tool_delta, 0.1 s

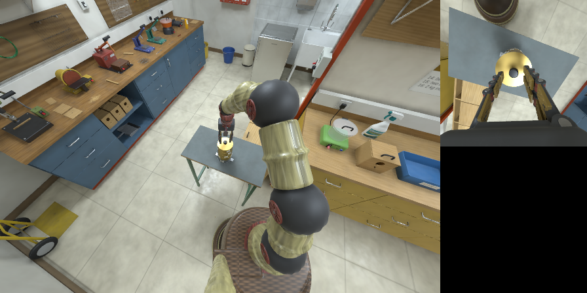R 37 786 551, 0 100 -1, -100 0 4, 49. Camera 1025, 0 84 54, 100 0 0

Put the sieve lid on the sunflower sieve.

R518500454500500500531
